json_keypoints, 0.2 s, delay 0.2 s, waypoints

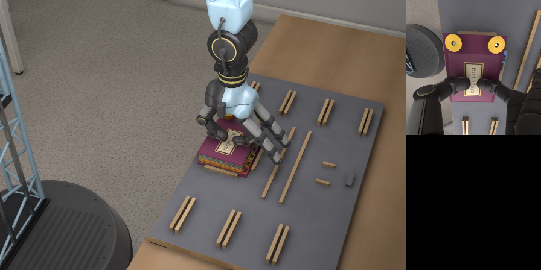R 633 17 59, 0 0 -100, 99 -13 0, 11, tips 0 -18 157, 30 125 157, 0 17 159, -30 125 157. Camera 867 -978 1002, -21 71 -67, 96 28 -1
{"arm": {"points": [632.7, 18.0, 178.7, 617.5, 19.4, 58.6, 648.6, 15.4, 58.7], "thumb": [0.0, -17.7, 157.0], "index": [30.3, 124.5, 156.9], "middle": [0.0, 16.9, 159.3], "ring": [-30.3, 124.5, 156.7]}}

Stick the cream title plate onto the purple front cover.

{"arm": {"points": [635.1, 41.3, 174.8, 617.1, 42.2, 54.7, 654.3, 37.4, 55.0], "thumb": [0.0, -20.4, 160.1], "index": [30.3, 124.2, 157.3], "middle": [0.0, 19.4, 161.5], "ring": [-30.3, 124.8, 156.4]}}
